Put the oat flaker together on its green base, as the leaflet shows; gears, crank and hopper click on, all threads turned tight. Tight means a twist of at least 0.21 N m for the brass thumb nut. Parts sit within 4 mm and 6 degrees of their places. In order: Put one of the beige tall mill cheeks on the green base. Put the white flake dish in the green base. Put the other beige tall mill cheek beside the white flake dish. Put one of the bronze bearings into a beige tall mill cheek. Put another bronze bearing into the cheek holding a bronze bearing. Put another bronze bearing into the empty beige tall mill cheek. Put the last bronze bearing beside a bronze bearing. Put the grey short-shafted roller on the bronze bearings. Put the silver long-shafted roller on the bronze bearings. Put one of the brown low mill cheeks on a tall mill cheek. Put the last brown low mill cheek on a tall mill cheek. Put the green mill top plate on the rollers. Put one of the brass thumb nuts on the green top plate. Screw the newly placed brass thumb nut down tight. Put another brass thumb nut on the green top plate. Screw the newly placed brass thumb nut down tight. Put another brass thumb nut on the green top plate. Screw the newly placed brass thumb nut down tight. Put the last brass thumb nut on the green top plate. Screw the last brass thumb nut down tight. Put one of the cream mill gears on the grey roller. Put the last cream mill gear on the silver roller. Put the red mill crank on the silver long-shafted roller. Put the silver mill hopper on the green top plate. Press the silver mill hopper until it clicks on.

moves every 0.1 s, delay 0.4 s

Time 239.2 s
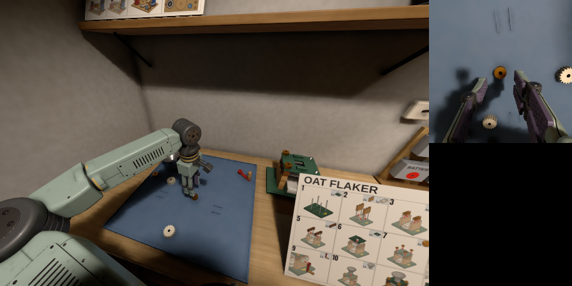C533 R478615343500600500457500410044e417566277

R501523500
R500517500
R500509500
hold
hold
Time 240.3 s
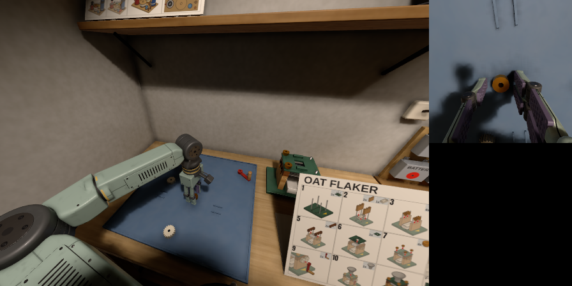C533 R478629343500600500457500410043e416573278

hold
hold
hold
hold
R500488500
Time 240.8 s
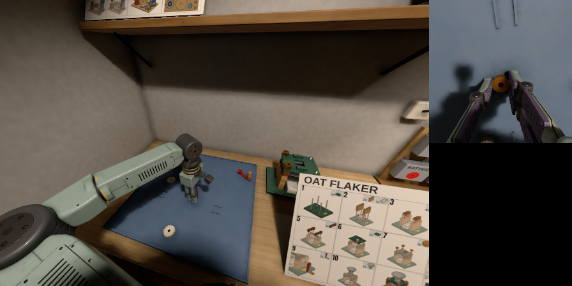C533 R478629343500600500457500410026e416573278

R502476500500498500500
R514465502500491500500
R527463505500483500500
R539465508500477501500
R546469510500473500500e528466532
R550474511500473500500
R550477511500473499500
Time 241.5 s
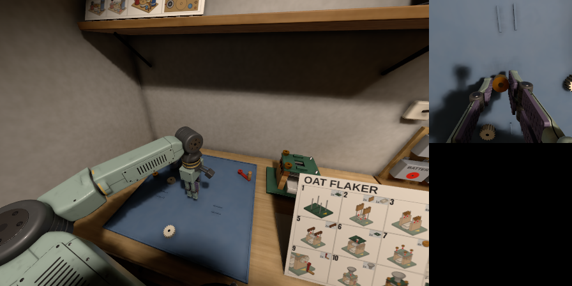C533 R481620344500600500462500408026e418568279

R551479511500473499500e533484533
R552481511500472499500e535492535
R553483511500472500500e539491533
R554484511501472500500e541496533
R553485511501472500500e543495529
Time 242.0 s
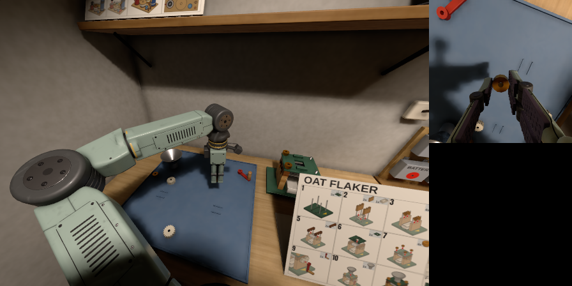C533 R504605349499600500508500400026e433551295

R553485512501472499500e545491525
R553486512501473500500e547497524
R555487511500472500500e551498523
R554490511500472500500e551494516
R554490512501472499500
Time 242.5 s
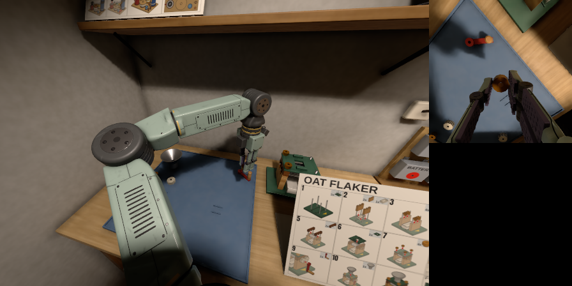C533 R533595354500600499555500417026e454547313

R554490512501473499500
R555491512501473500500
R554493512501473500500
R555495512501472500500
R553497512501473499500
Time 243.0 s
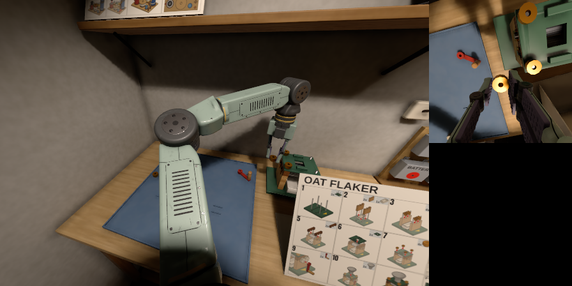C533 R561589361500600499589500454026e481544323

R550500511501475499500
R542503510501480500500
R534507508501486500500
R521513506501493500500
R510517504
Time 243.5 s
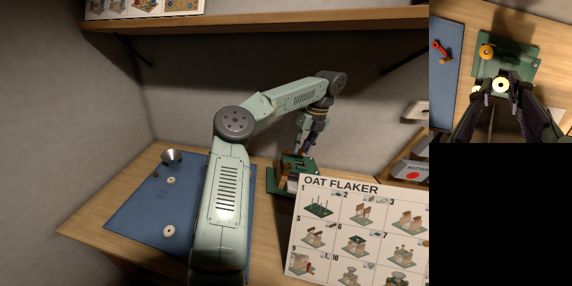C533 R590585366500600499600500502026e513544324

R502512503
hold
hold
hold
R500500500
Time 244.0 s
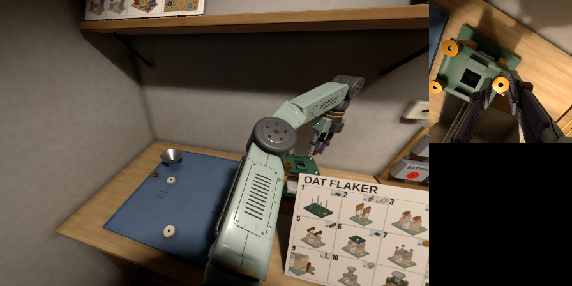C533 R605590370500600499597500523026e532549321

R500502500501500500500
R501504501
R501504501
R501505500
R500505500
R500504500
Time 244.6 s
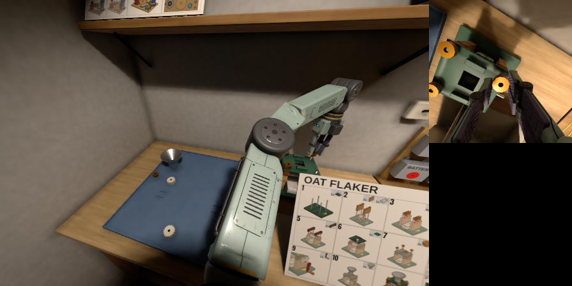C533 R605592370500600500597500523026e531549321

R500504500
R500505500
R500505500
R500504500
hold
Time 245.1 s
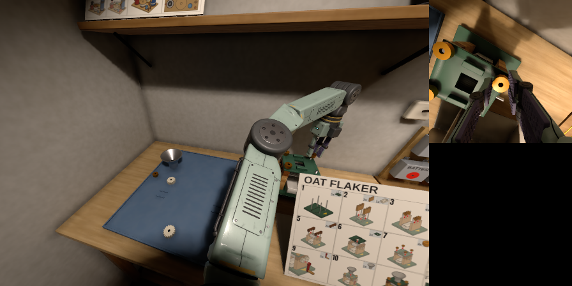C533 R606594370500600500597500523026e531550322

R500504500
R500500500
hold
hold
hold
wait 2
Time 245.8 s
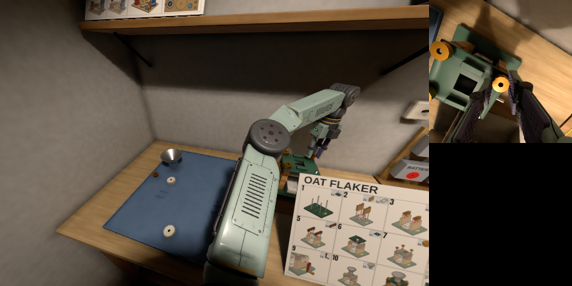C533 R605595370500600500597500523026e530551322

R500501500500509500500
R500501500500526501500
R500501500499539501500
R500501500499546500500
R500501500500548500500
R500502500500549500500
R500502500500549500500
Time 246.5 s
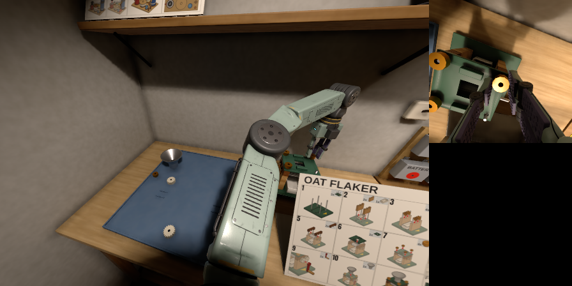C533 R605595370500600500600500499026e530551322

R500501500500549500500
R500501500500548500500
R500501500500549500500
R500501500500549500500
R499501500500549500500
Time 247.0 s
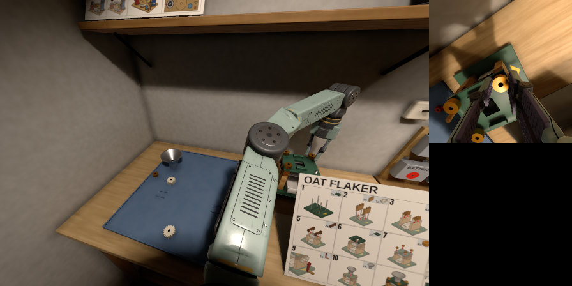C533 R606595370500600500564500423026e531553323

R499501500500548500500
R499501500500548500500
R499501500500549500500
R499501500500549500500
R499501501501549500500
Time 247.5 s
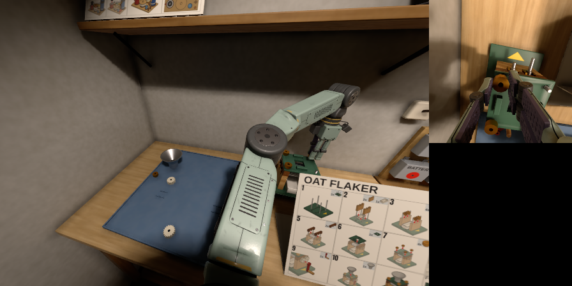C533 R606595370500600500481500402026e531554323

R499501501501548500500
R499502501500548500500
R499501501500549500500
R499501501500549500500
R500501501500548500500
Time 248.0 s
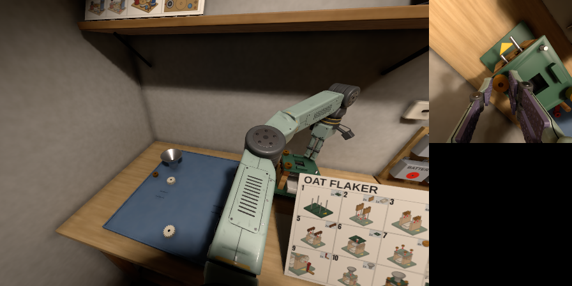C533 R606595370500600500412500453026e531556324

R500501501501546500500
R500501501501544500500
R500501501500531500500
hold
R500501501500503500500
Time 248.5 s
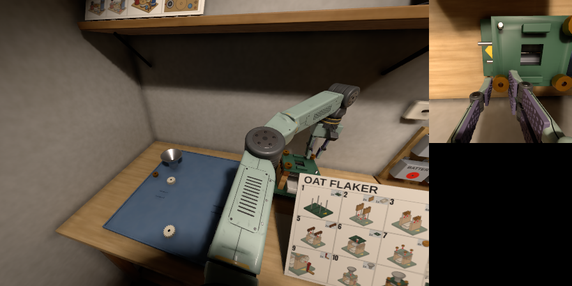C533 R606596370500600500407500538026e531557324

hold
R500500500500499500510
R500501501500486500500
R500501501500468500500
R500500500501453500500
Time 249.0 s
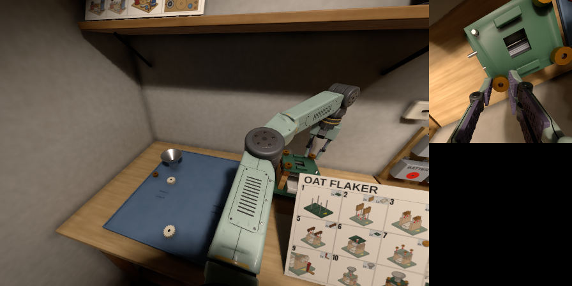C533 R606596370500600500427500568026e531557324

R500500500501447500500
R500499500500444500500
R500499500500442500500
R500499500500443500500
R500500500500443500500
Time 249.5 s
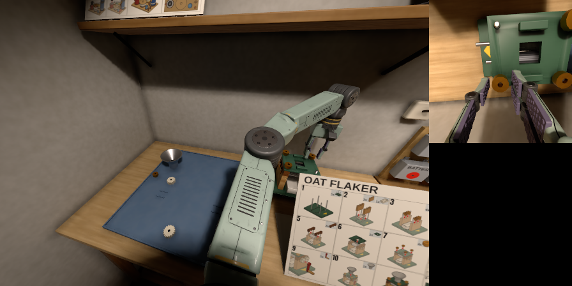C533 R605596370500600500403500525036e531557324

R500500500500442500500
R500500500500443500500
R500500499500442500500
R500500499500443500500
R500500500500443500500
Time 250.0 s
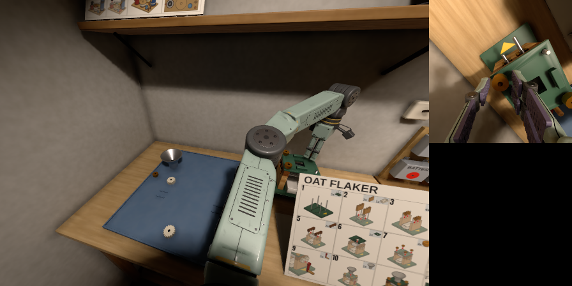C533 R605596370500600500429500430036e531556324

R500499500500443500500
R500499500500442500500
R500500500501443500500
R500500500500442500500
R500500500500444500500
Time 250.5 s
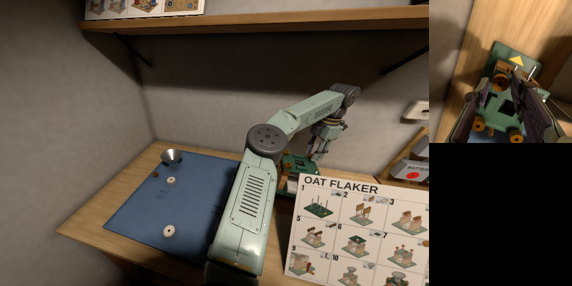C533 R605596370500600500525500403036e531555323

R500500500500442500500
R500500500500443500500
R500500500500442500500
R500500500500442500500
R500500500500446500500
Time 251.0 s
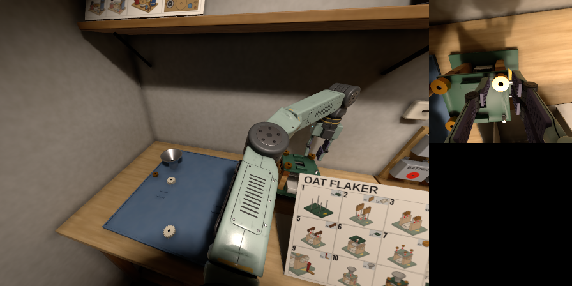C533 R605595370500600500596500472036e531553323

R500500500500451500485
R500500500500481500500
R500500500500517500500
R500500500500542500500
R500500500500553500500
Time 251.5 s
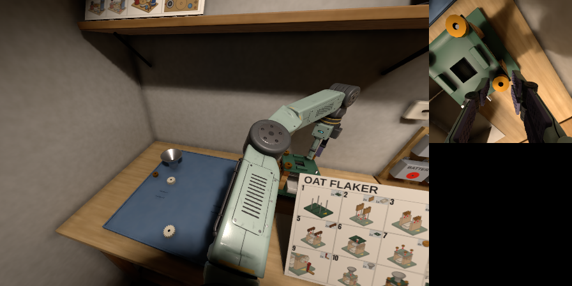C533 R605595370500600500574500567036e531551322

R500501500500556500500
R500501500500558500500
R500501500500558500500
R500501500500557500500
R500501500500557500500
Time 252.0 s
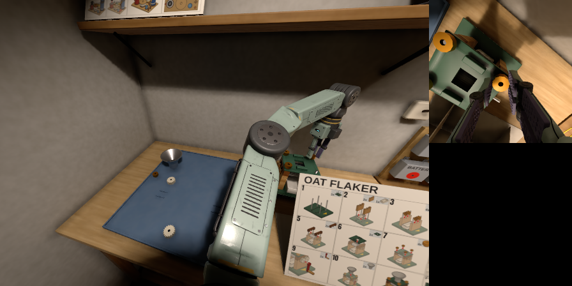C533 R605595370500600500597500526026e531552322

R500501500500557500500
R500501500500557500500
R500501500500557500500
R500501500500557500500
R500501499500558500500
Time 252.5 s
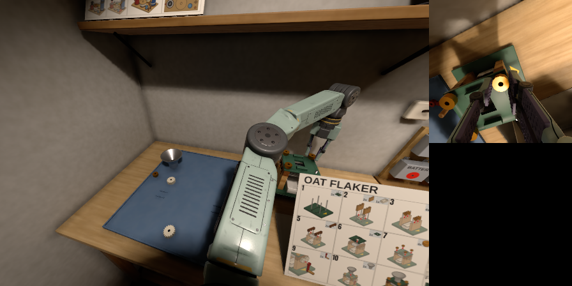C533 R605595370500600500570500429026e530554323

R500501499500558500500
R500501499500557500500
R500501499500557500500
R500501499500559500500
R500501499500558500500
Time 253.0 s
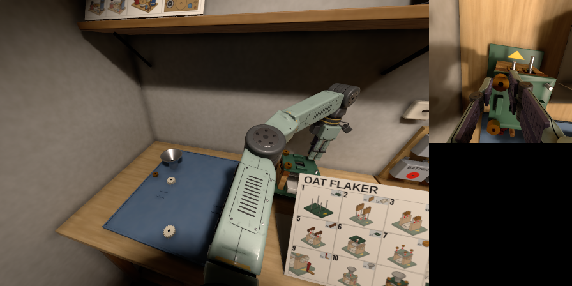C533 R605596370500600500474500403026e530555324

R500501499500557500500
R499501500500557500500
R499501500500556500500
R499501500500544500500
R499501500500528500500
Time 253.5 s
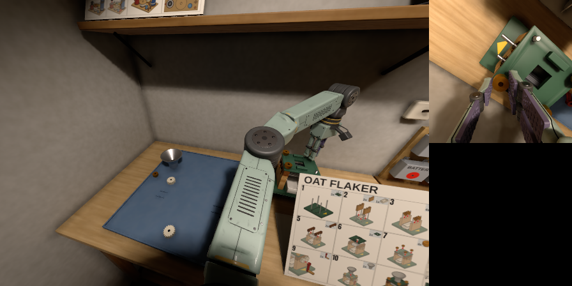C533 R606596370500600500403500474026e531557324

R499501500500519500500
R499501500500516500500
R499501500500515500500
R499501500500514501500
R499501500500510501500
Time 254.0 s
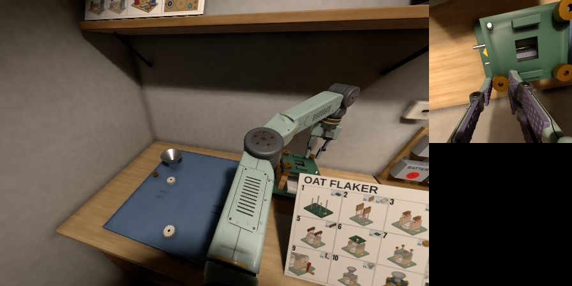C533 R606596370501600500413500549026e531558325

hold
R499501500500501500500
hold
R500500500
hold
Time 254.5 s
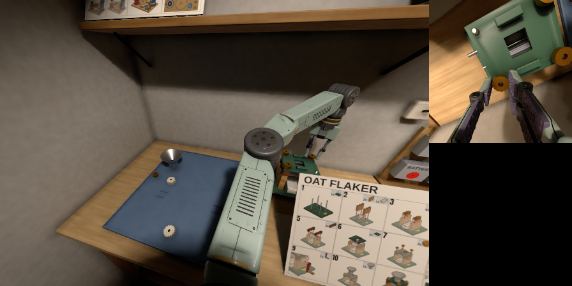C533 R606596370500600500426500568026e531558325

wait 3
R500500500500481500510
R499500500500462501500
R499500500500450501500
R500500500500445500500
R501499500500444499500
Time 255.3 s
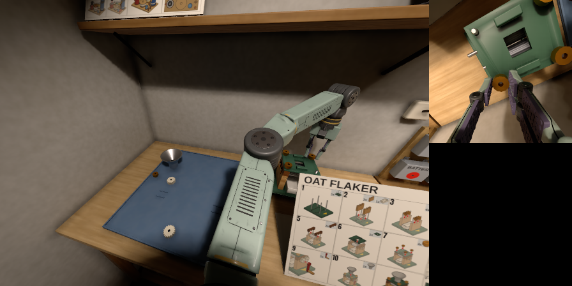C533 R606596370500600500425500566026e531558325

R500499500500444500500
R500499500500442500500
R500500500500442500500
R500499500500442500500
R500499500500443500500
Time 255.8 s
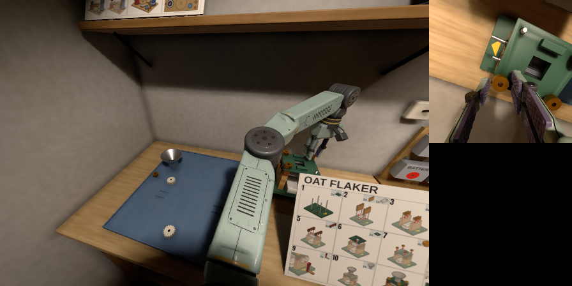C533 R606596370500600500402500479036e531557324

R501500500500443500500
R500500501500443500500
R500500500500442500500
R500500500500442500500
R500500500500442500500
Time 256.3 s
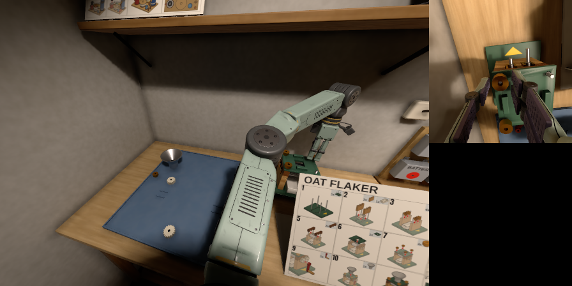C533 R606595370500600500469500405036e531556324

R500499500500443500500
R500499500500443500500
R500500500500443500500
R500501500500442500500
R500500500500442500500
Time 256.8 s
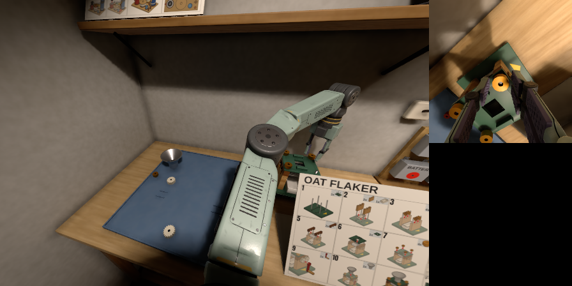C533 R606595370500600500567500426036e531554323

R500500500500442500500
R500500500500444500500
R500500500500448500500
R500500500500457500485
R500500500500491500500
